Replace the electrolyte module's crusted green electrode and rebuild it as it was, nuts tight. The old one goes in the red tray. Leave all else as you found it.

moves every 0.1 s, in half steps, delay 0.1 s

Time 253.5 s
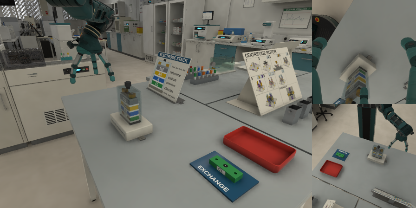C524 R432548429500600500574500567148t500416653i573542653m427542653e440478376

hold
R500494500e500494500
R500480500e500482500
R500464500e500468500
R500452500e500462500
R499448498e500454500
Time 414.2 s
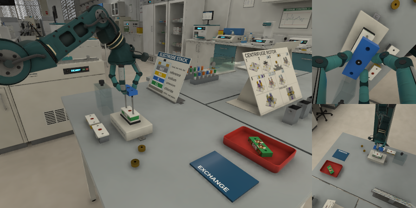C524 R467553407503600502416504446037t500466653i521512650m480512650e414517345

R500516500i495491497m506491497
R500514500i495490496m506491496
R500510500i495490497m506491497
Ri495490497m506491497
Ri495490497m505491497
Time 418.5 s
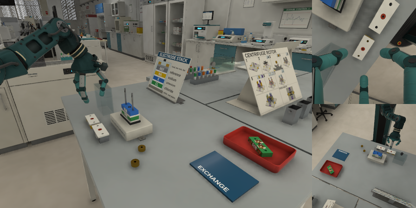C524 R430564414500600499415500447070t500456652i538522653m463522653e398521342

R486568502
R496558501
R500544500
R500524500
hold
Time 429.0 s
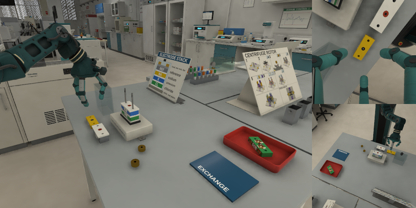C524 R429568414501600500416501446071t500456652i537522652m462522653e398521342

R488568501
R496556501
R500544500
R502524499500502500500
hold
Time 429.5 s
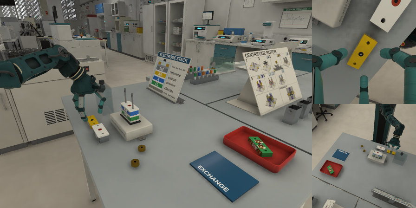C524 R426583415500600500416500447071t500456652i537522652m462522653e397522341

R500500500
hold
Rt500503500i498499501m503498500
R499510498i497498500m504498499
R498520499t500507499i492495499m509495498
R498528499t500502500i498499500m502499500
R500530500t500499500i501501500m498501500
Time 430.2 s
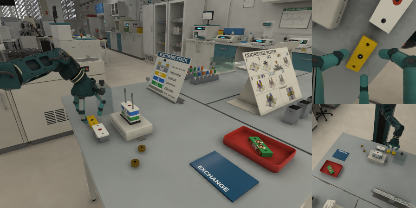C524 R426586415500600500415500447062t500460652i534520652m466519652e397522341

R500526500i503502501m496502501
R500518500t500499500
R500510500
hold
hold
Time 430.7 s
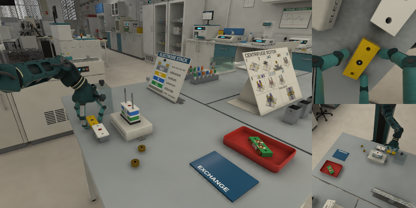C524 R426591415500600500415500447065t500459652i535520653m465520653e397521342

hold
R500500500501500502500t500505500i495497500m505497500
Rt500511500i490494500m510494500
R502498499t500502500i497498499m503498499
Rt500506498i491495497m509495497
R500500500t500511497i485492495m514492495
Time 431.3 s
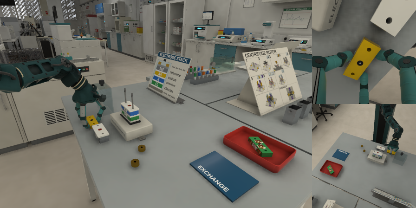C524 R426591415500600500415500447050t500466652i529517653m471517652e397521342

Rt500515496i483490494m517490494
Ri487493495m513493495
Rt500515495i491494496m508495497
Rt500515495i494496498m506496498
Ri491495497m508495497
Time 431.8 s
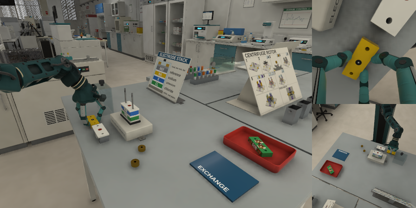C524 R426591415500600500415500447036t500466652i520511649m480511649e397521342

R500498500
R500494500
R500478500
R502458499
R502428501
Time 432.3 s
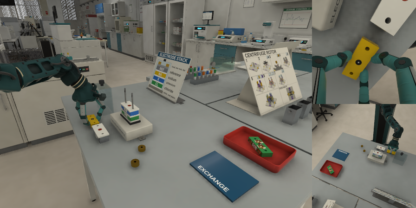C524 R426589415500600500415500447036t500466652i520511650m480511650e397521341

R508406500
R524398496
R544404492
R567418488
R585432483
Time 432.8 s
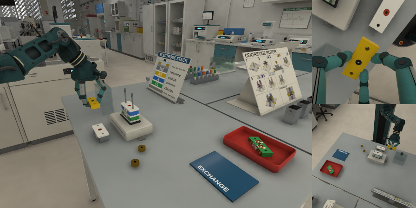C524 R431567414500600501415500447036t500466652i520511650m480511650e399521342

R594444481500498500500
R596450480
R597452482
R592454481
R576464484
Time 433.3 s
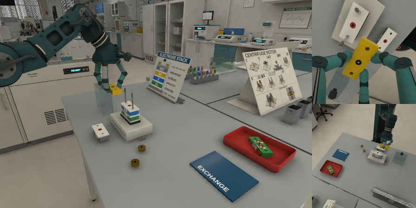C524 R455552409499600501416500446036t500466652i520511650m480511650e410518346

R557478489
R532500496
R512516499
R500516500
hold
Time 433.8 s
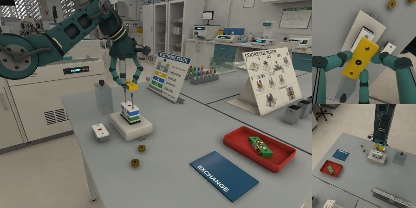C524 R468548407499600500416500446036t500466652i520511650m480511650e416515348

R500500500
hold
hold
R499504498501500496500
R497508497502500493500i491494495
R497510497
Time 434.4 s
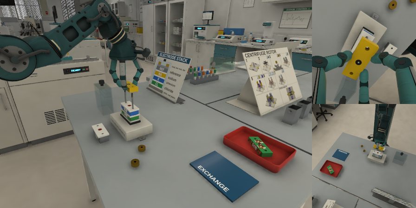C524 R468550407501600501416502446036t500466652i520511650m480511650e416515347

R498512499
R500512500
R500512500
hold
hold
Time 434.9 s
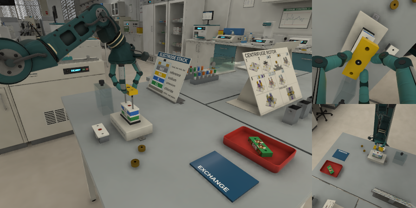C524 R467553406503600502416503446036t500466652i519511650m480511650e414517345

hold
R499508498502500499500
R499516498
R499518498502500499500
R500514500
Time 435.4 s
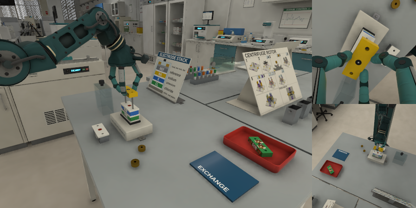C524 R467555406503600502416504446036t500466652i519511650m480511650e414517344

R500510500
hold
hold
R500500500
R500496500498502501500
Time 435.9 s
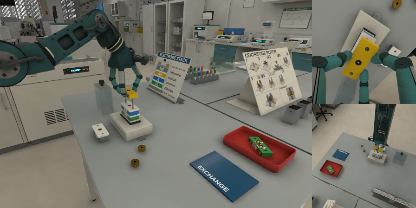C524 R467556406503600503416505446036t500466652i519511649m480511650e413517344

R500500500
R500506500
hold
R500504500
hold
